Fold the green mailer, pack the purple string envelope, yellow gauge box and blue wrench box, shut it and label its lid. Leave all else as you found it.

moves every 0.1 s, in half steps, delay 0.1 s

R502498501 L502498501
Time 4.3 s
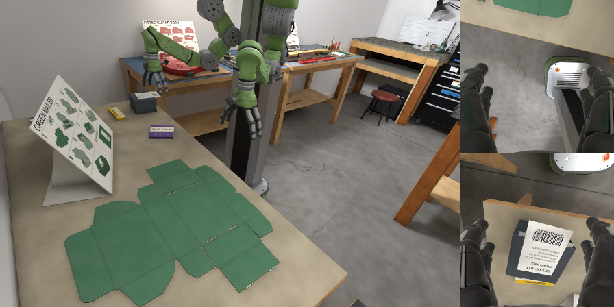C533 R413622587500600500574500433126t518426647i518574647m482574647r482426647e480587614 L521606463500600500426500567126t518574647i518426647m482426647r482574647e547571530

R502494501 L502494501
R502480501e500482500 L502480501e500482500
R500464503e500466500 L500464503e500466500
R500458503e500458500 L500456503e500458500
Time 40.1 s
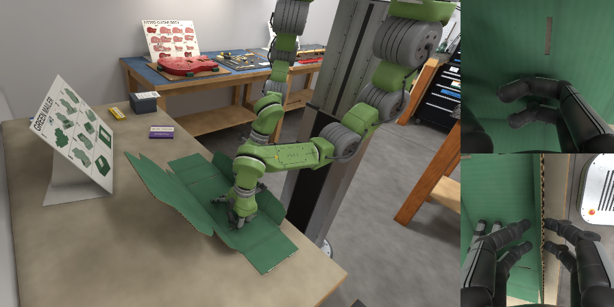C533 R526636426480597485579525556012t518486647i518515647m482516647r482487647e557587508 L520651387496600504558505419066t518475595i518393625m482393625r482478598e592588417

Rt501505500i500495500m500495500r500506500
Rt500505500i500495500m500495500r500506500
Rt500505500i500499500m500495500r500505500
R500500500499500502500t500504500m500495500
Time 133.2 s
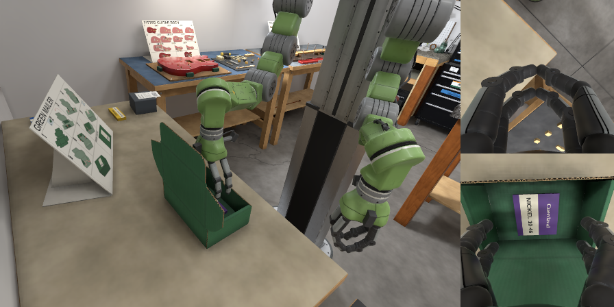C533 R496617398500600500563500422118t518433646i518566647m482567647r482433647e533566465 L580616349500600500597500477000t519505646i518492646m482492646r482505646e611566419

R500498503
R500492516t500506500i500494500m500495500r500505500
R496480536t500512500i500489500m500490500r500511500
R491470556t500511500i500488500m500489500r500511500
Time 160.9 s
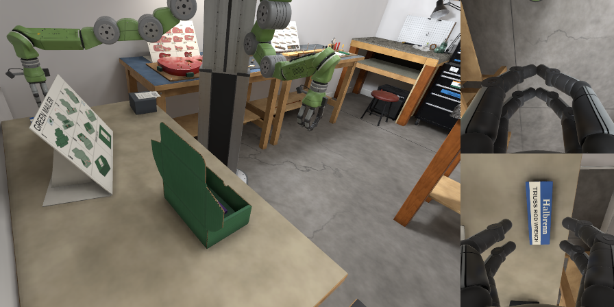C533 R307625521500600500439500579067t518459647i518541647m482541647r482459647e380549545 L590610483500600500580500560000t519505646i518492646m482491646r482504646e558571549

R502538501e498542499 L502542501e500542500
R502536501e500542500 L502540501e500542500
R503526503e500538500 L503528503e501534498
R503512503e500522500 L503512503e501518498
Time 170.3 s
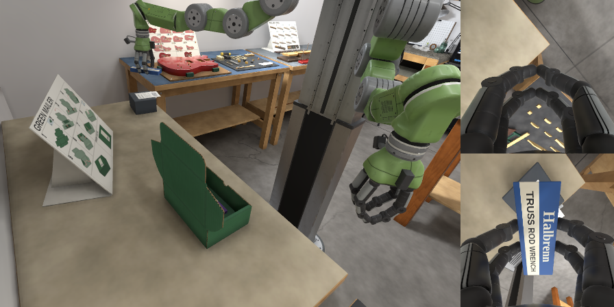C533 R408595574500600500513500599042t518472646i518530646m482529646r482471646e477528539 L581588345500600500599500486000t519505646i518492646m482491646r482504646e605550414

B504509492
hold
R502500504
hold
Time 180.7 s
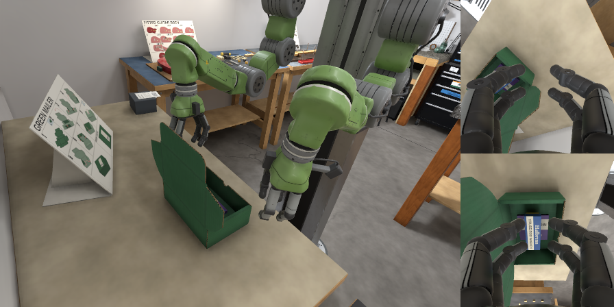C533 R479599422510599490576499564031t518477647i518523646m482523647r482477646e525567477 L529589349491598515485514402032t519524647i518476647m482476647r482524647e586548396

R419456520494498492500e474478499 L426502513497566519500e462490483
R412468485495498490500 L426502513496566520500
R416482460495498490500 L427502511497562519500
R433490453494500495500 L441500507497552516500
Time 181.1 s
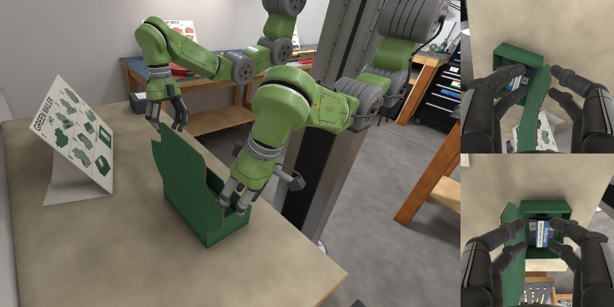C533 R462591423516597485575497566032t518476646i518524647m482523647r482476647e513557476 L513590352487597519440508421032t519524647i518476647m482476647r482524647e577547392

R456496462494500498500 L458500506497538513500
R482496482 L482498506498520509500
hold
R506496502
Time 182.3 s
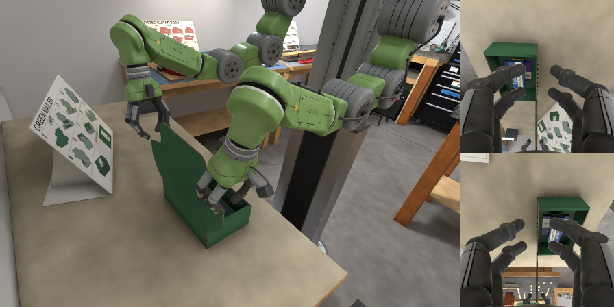C533 R453590416518597482575498566032t518476646i518524647m482523647r482476647e502554470 L505590353485597522423502437032t519524647i518476647m482476647r482524647e571547390

hold
hold
R506518500 L498518506
R510536498e507516501 L495536512
R510542498 L497540513
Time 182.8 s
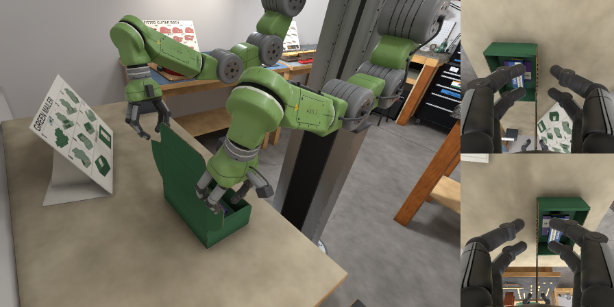C533 R454593416518597482575498566032t518476646i518524647m482523647r482476647e503556470 L504593354485597522423502437032t519524647i518476647m482476647r482524647e571549390

R508534497 L497532510
R507528495 L498530509
R508526494 L498528509
R507516498 L499516504
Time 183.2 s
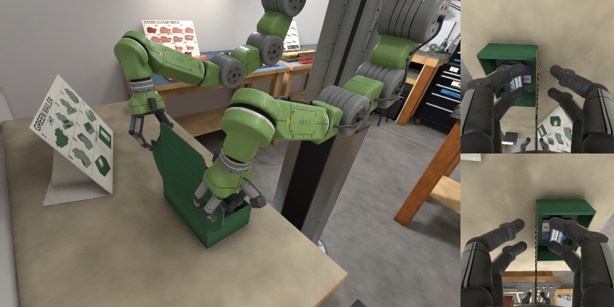C533 R455600415519597482575498566032t518476646i518524647m482523647r482476647e504558470 L503600355485597522423502437032t519524647i518476647m482476647r482524647e571552391

L500504503
hold
R502498501
hold
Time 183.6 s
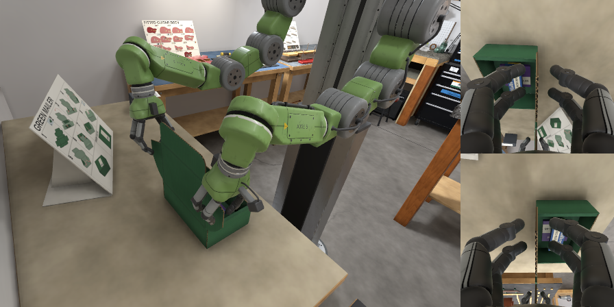C533 R455602414518597482575498566032t518476646i518524647m482523647r482476647e505560470 L503602356485597522423502437032t519524647i518476647m482476647r482524647e571553392

hold
R504498501 L503498503
hold
hold
hold
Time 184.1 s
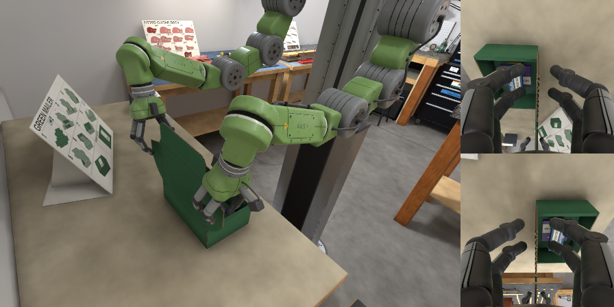C533 R456602414518597482575498566032t518476646i518524647m482523647r482476647e505560470 L503602356485597522423502437032t519524647i518476647m482476647r482524647e571554392

Rt500505500i500495500m500495500r500505500 Lt500495500i500506500m500505500r500494500
hold
Rt500505500i500495500m500495500r500505500 Lt500495500i500506500m500505500r500494500
Rt500505500i500495500m500495500r500505500 Lt500495500i500506500m500505500r500494500
Rt500505500i500495500m500495500r500505500 Lt500495500i500506500m500505500r500494500
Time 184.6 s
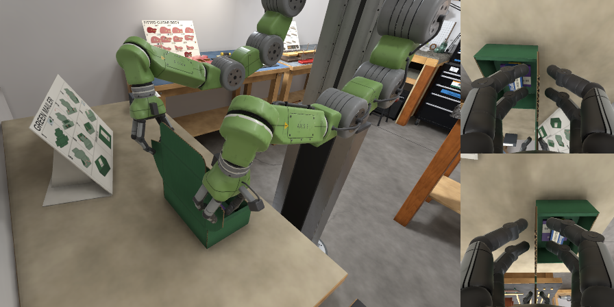C533 R456602414518597482575498566022t518481646i518519647m482519647r482481647e505560470 L503602356485597522423502437021t519519647i518482647m482481647r482518647e571554392

Rt500505500i500495500m500495500r500505500 Lt500495500i500506500m500505500r500494500
Rt500505500i500495500m500495500r500505500 Lt500495500i500506500m500505500r500494500
Rt500505500i500495500m500495500r500505500 Lt500495500i500506500m500505500r500494500
Rt500505500i500495500m500495500r500505500 Lt500495500i500506500m500505500r500494500
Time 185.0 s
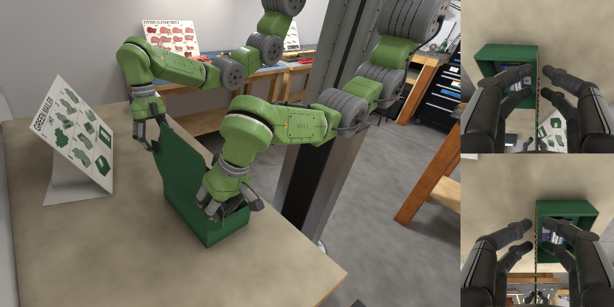C533 R456602414518597482575498566009t518488646i518513647m482513647r482487647e505560470 L503602356485597522423502437007t519512647i518489647m482486647r482511647e571554392

Rt500505500i500495500m500495500r500505500 Lt500495500i500506500m500505500r500494500
Rt500505500i500495500m500495500r500505500 Lt500495500i500502499m500505500r500498499
Rt500504500i500497500m500495500r500505500 Lt500499500i500501499m500505500
Rt500511494i500482491m500482491r500518491 Lt500493497i500512495m500509496r500488495
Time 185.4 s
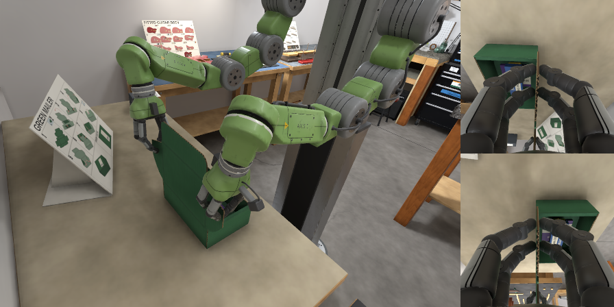C533 R456602414518597482575498566001t518493647i518509647m482508647r482491647e505560470 L503602356485597521423502437000t519508647i518492648m482491647r482508648e571553392

R502498501t500523485i500466477m500467477r500533477 Lt500481489i500530483m500526484r500471483
Rt500530477i500456464m500457464r500543464 Lt500470480i500543468m500539470r500458469
Rt500529479i500458466r500542466 Lt500468477i500545463m500542466r500456464
Rm500459466r500541467 Lt500469478
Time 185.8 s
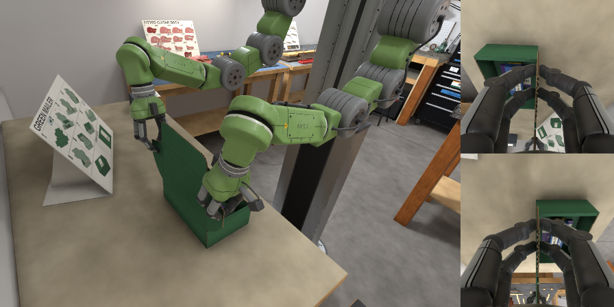C533 R456602414518597482575498566000t518495645i518507646m482506646r482494646e505560470 L503602356485597522423502437000t519506646i518494647m482493646r482505646e571554392

L504496501r500457465
Rt500528480
hold
hold
R511498509500526500500 L509498508497474500500
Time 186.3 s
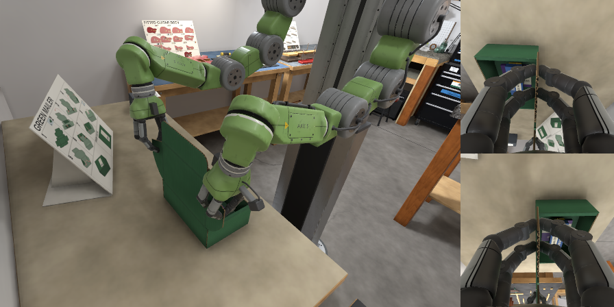C533 R456602414518597482575498566000t518495645i518507646m482506646r482494646e505560470 L503602356485596522423502437000t519506646i518494647m482493646r482505646e571554392

R520498514500554500500 L515498516497448500500
R525496517500566500500 L520498523500436500500
R528496513499566502500 L519496524500436500500
R529498509502566501500 L513498525500436500500
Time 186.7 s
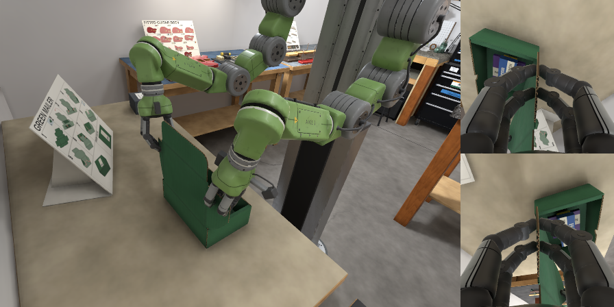C533 R459602416510597476594498534000t518495645i518507646m482506646r482494646e511565474 L505602359479597514450501414000t519506646i518494646m482493646r482505646e577557397

R527498505502566501500 L509500523498436499500
R526500501500566500500 L505502525498436499500
R525500498500566500500 L502500525500438500500
R525498495500566500500 L501500527500438500500
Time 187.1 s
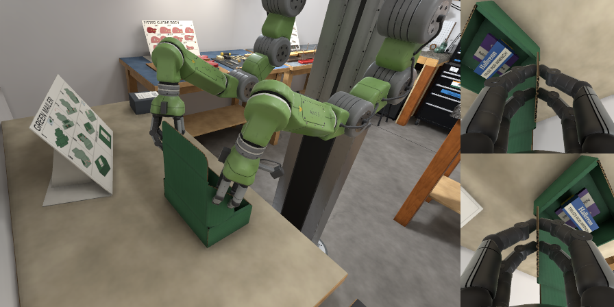C533 R464602417497597475599500487000t518495645i518507646m482506646r482494646e519572478 L507602364475597502494500400000t519506646i518494646m482493646r482505646e583560405

R528498492500566500500 L501498527499436502500
R528498489500566500500 L498500527499436502500
R525498487500566500500 L492500525500438500500
R521498484499566502500 L488500524500438500500
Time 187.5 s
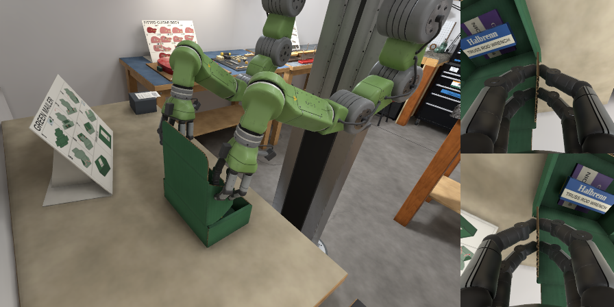C533 R469602415485597479582500443000t518495645i518507646m482506646r482494646e525575478 L507602368476597490539500408000t519506646i518494646m482493646r482505646e587560411

R520500486496560502500 L490500523497440503500
R524506500488538511500 L505508525491462513500
R531514516479514524500 L522516527481486526500
R537518527474502530500 L534520532475500532500
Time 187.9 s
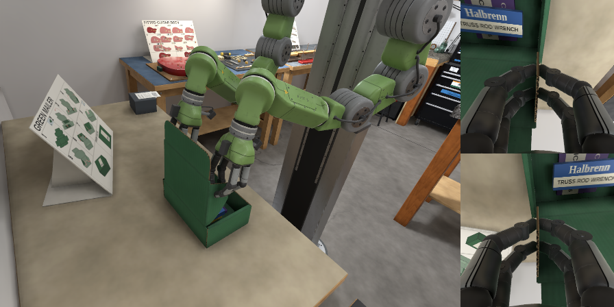C533 R473604414470593479557500418000t518495645i518507645m482506646r482494646e534580483 L506603373473593476568501427000t519506646i518494646m482493646r482505646e593563417

R536522528473498532500 L535522530474502533500
R532526525474496533500 L532526525473504532500
R527530521474496533500 L527532521471504531500
R523534520474496533500 L526536519472504529500
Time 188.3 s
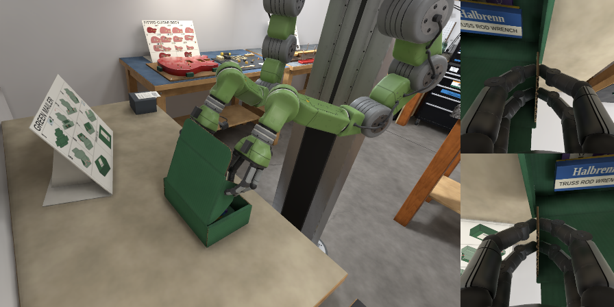C533 R479608419450578463558498419000t518495645i518507645m482506646r482494646e549585504 L513608378453578460567502426000t519506646i518494646m482493646r482505646e615570426

R523534520476496534500 L524536518471506531500
R523536520476494534500 L525538517471506531500
R520538520476494534500 L524540515471504531500
R517540517476496534500 L521542513471504531500
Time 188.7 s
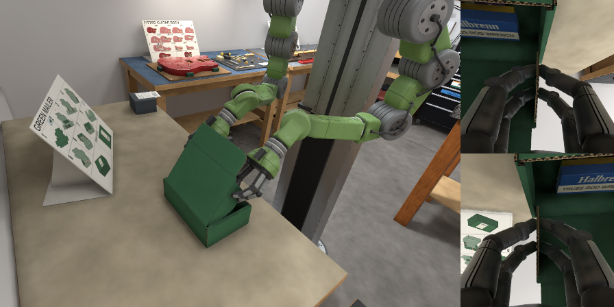C533 R482614422437560451560498420000t518495645i518507645m482506646r482494646e557583519 L516614380438560449565502424000t519506646i518494646m482493646r482505646e628572428

R515540513477496533500 L516542512472504529500
R512528508485496521500 L511530509482504518500i500544464m500542465r500458466
hold
hold
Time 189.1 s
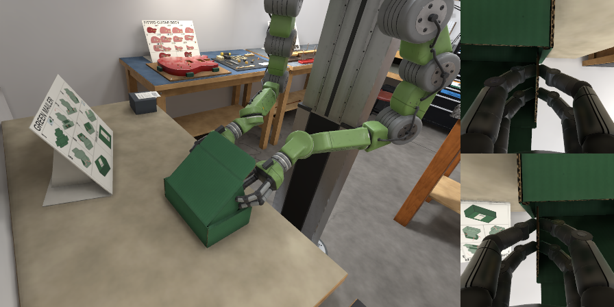C533 R485620424429541443562499422000t518495645i518507645m482506646r482494646e560580529 L519619382429541443563501422000t519506646i518494646m482493646r482505646e637575428

hold
Rt500515492i500476487m500476486r500524486 Lt500483491i500526485m500524486r500475486
Rt501500500i500499500m500499500r500501500 Lt499500500i500501500m500501500r500499500
Rt500499500i500501500m500501500r500499500 Lt500501500i500499500m500499500r500501500
Rt500499500i500501500m500501500 Lt500501500i500499500m500499500
Rt500499499i500501499m500501499r500500499 Lt500501499i500498499m500499499r500501499
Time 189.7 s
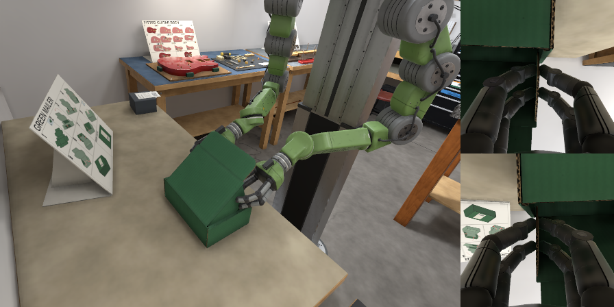C533 R485620424429541443562499422000t519492646i518508646m482507647r482491647e560580530 L519619382428541443563501422000t518508647i518493647m482492647r482508647e637575428

Rt500499499i500502499m500502499r500499499 Lt500501499m500498499r500501499
Rt500491500i500509500m500510500r500491500 Lt500508500i500490500m500491500r500509500
Rt500487501i500510501m500511501r500488500 Lt500513500i500488501m500489501r500514500
Rt500490501m500509501r500488500 Lt500510500i500490500m500492501r500513499
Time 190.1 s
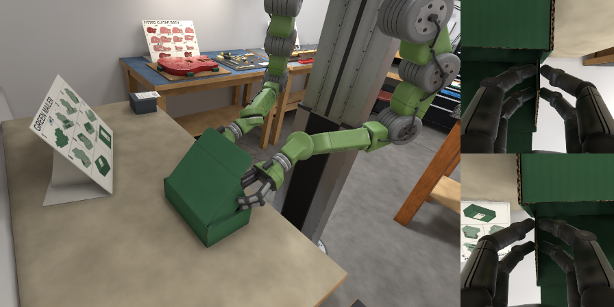C533 R485620424429541443562499422007t519489645i518511645m482510646r482488646e560580529 L519620382429541443563500422006t518512646i518489646m482489646r482511647e637575428

Rt500496501i500504501r500495500 Lt500503500i500495500r500506500
Ri500502500m500502500r500499500 Lr500501500
Rt500501500r500502500 Lm500499500r500498500
R505492504503500497500i500501500m500501500 L505490504503500497500r500498500
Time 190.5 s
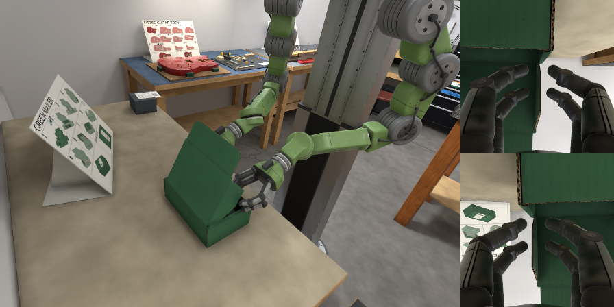C533 R485620424429541443562499422024t519479647i518519646m482519647r482478646e560580529 L519620382429541443563500422024t518520646i518480647m482481647r482522646e637575428

R512476510507500492500 L513476509505500491500
R521456518512500486500 L523456517510500485500
R529436525518500479500e502492510 L529436522518500479500e518474500
R527440521517500480500 L523440522517500480500e510484501
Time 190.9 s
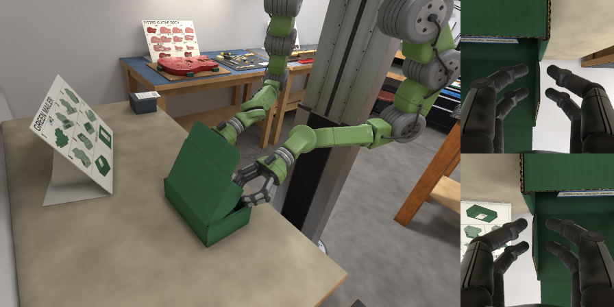C533 R488614427432549446562500422024t519480647i518520646m482520647r482480646e560579532 L522614384432549445563500422024t518520646i518480647m482480647r482520646e641571428

R515468510509498489500 L512466513509500489500
hold
L498502499501500498500
R498498499
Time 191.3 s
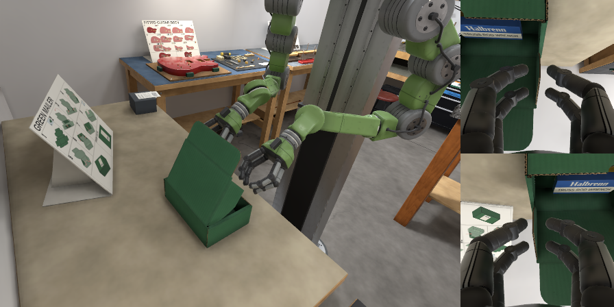C533 R491608429436557448563500422024t519480647i518520646m482520647r482480646e560578532 L525608387436557449563500422024t518520646i518480647m482480647r482520646e641570428

hold
R491496508513492500500t500494500i500506500m500506500r500495500 L505486507492506493500t500504500i500496500m500496500r500504500
R475492523534476500500t500489500i500512500m500511500r500489500 L513464519482520482500e511502491
R464486532547464501500t500484500i500516500m500516500r500484500 L516448527474530472500
